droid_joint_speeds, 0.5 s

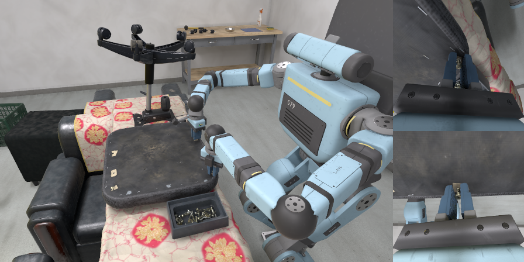R joints 71 45 -76 113 -102 95 55, 523 -209 92, 0 0 -100, 21 -98 0, 11. L joints 80 25 -88 106 -99 90 -54, 511 49 87, 0 0 -100, -70 72 0, 11. Torso joints 274. Camera 748 767 753, -19 -82 -54, -97 23 0

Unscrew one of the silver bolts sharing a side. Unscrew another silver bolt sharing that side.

[0.08, 0.02, -0.10, 0.00, 0.04, -0.07, -2.24, 1.00, -0.09, 0.00, 0.10, 0.00, -0.06, 0.07, 2.23, 1.00, 0.001]
